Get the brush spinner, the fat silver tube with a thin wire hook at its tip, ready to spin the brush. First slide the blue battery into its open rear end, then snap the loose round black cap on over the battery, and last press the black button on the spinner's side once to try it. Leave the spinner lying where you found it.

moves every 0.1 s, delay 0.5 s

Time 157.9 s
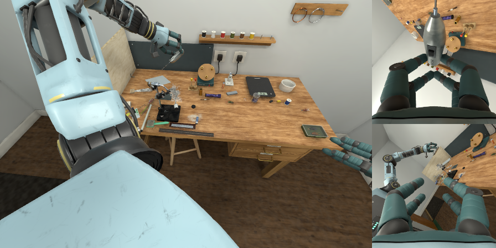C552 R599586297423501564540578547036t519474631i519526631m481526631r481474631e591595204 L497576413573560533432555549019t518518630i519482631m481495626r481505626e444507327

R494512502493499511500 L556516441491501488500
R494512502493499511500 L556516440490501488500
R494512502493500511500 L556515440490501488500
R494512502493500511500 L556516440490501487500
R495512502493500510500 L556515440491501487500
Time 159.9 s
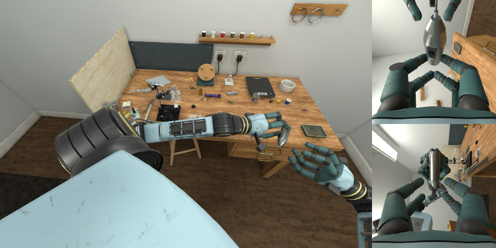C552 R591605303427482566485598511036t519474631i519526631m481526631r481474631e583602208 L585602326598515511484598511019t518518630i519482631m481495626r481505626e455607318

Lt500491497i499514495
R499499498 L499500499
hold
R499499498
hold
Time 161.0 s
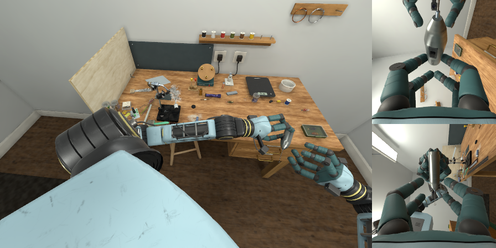C552 R591605302427482566486598510036t519474631i519526631m481526631r481474631e583602207 L585602325598514510485598510021t518519631i519482631m481493627r481507627e456607318

R486496509501498499500
R491497505
hold
hold
R499499499 Lt500491497i499514495m500502499r500498499
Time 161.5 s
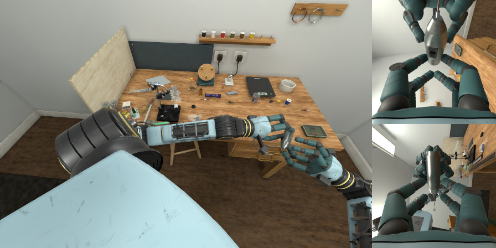C552 R584604308420481557485598511031t519476630i519523630m481523630r481477630e583598217 L585602325598514511485598510021t518519631i519482631m481493627r481507627e456607318

hold
hold
Rt500511500i500490501m500490501r500510501
Rt500506498i500492498m500492498r500508498
Rt500504500i500497500m500497500r500503500
Rt500499500m500495500r500505500 Lt500489496i499515494m500503498r500497498
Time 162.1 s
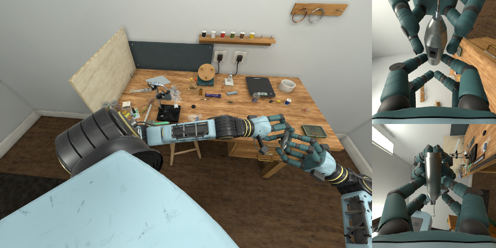C552 R582603310420482557486598512034t519475631i519524631m481524631r481476631e582598218 L585602325598514510485598510021t518519631i519482631m481493627r481507627e456607318

Ri500501500m500497501r500503501 Lt500490497i499514495m500502499r500498499
Li499514495
Rt500507498i500491498m500493498r500507498 Li499514495
Rt500516494i500478492m500480491r500520491 Li499514495
Rt500524489i500467483m500468481r500531481 Li499514495
Rt500524488i500466481m500467480r500532480 Li499514495
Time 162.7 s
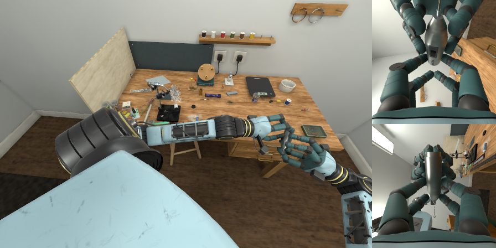C552 R582603310420482557486598512026t519479631i519521631m481517631r481483631e582598218 L585602325598514510485598510021t518519631i519482631m481493627r481507627e456607318

Rt500523489r500531481 L499499499i499514495
Rt500522490m500469481r500530482 Lt500489496i499516494m500504498r500496498
Lt500487495i499519492m500507497r500493497
Lt500485494i499522490m500510495r500490495
Lt501483493i499525489m500512494r500488494
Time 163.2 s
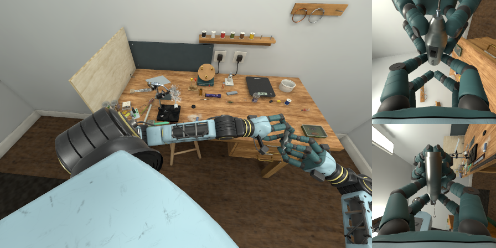C552 R582603310420482557486598512021t519482630i519519631m481515630r481486630e582598218 L585602325598514511485598510021t518519631i519482631m481493627r481507627e456607318

Lt501481492i499528487m500515492r500485492
Lt500485494i499522490m500512493r500488493
Lt500495498i500508497m500504498r500496498
Lt499501500i500498500m500498500r500502500
Lt500503500i500496500m500496500r500504500
Lt500503500i500496500m500496500r500504500
Li500497500
Li500499500
Lt500499500m500494502r500506502
Li500499500m500491503r500509503
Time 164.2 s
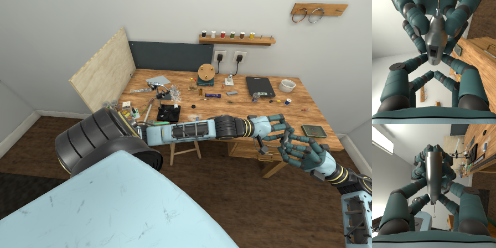C552 R582603310420482557486598512021t519482630i519519630m481514630r481486630e582598218 L585602325598514511485598510023t518521631i519481631m481493627r481507627e456607318

Lt500500501m500490503r500510503
L498499499
L494498503
L487497508m500497501r500503501
L478497514500500501500
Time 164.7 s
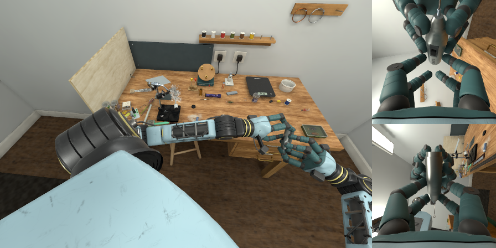C552 R582603310420482557486598512021t519482630i519519630m481514630r481486630e582598218 L585602325598514510485598510028t518522631i519478631m481486628r481514628e456607318

L472497518501500502500m500498501r500502501
Re505496499 L478498515m500498501r500502501
Re511492496 L487498507
Re516489494 L496499502
Re518486494
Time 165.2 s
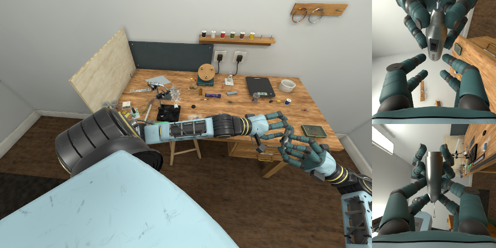C552 R582603310420482557486598512021t519482630i519519630m481514630r481486630e582598218 L582601327598515510484598510029t518523632i519477631m481479630r481521630e452605320

Re517485495
Re516484496
R502499497500503497500e517487488 L493503503502498503500
R508498493500509492500 L481511512505496510500
R517496487499518484500 L470519519507494516500
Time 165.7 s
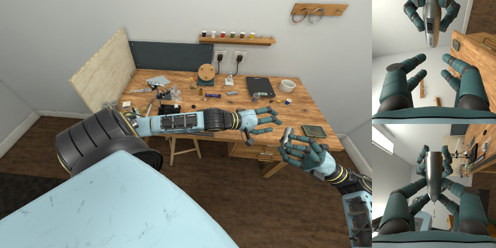C552 R582603310420482557486598512021t519482630i519519630m481514630r481486630e586595216 L576601331598516511483598511029t518523632i519477631m481477631r481523631e446601323

R526494481499528476500 L464524523509493520500e477479509
R531493476498535469500 L463526523510493522500e480479508
R535492474499539465500 L463527524511492523500e483479508
R534492475500539463500 L463527525511492523500
R530494479502537461500 L463529526511492523500
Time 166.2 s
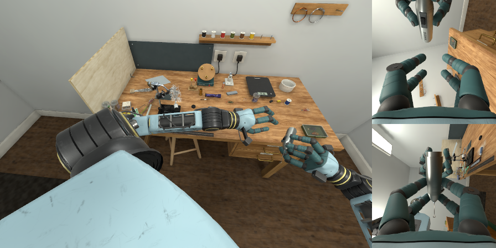C552 R585603309424488564495599512021t519482630i519519630m481514630r481486630e594591206 L571604335596524515474595514029t518523632i519477631m481477631r481523631e442598324

R523496484505532458500 L463529526511492523500
R515499489509526455500 L463529526510491524500
R506504495511518452500t500521491i500466480 L464529525510491524500
R497510501512510450500 L464529525511491523500
R488515508512502449500 L464529525511492523500
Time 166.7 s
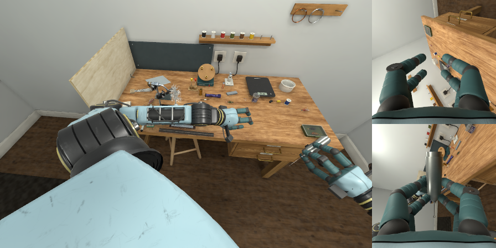C552 R600602301469517594547588499021t519482630i519519630m481514630r481486630e601583175 L556616346582549530444579523029t518523632i519477631m481477631r481523631e434589328

R479519513512494449500 L463529525511492523500
R473521517511489449500 L463529525510492524500
R469523519510486449500 L464529525510492524500
R468523520509484449500 L464530524511492523500
R468523520509483449500 L464530524511492523500
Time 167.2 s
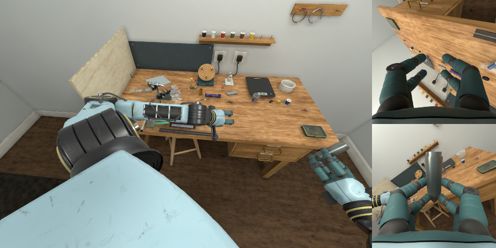C552 R603605300504510599592539492021t519482630i519519630m481514630r481486630e602578171 L541629357558566547419553525029t518523632i519477631m481477631r481523631e433584330

R470521518508484452500 L467528522510492522500
R475517515506487460500 L472523519508493518500
R482512510504491472500 L480516513506495513500
R490506505502495484500
L495503502
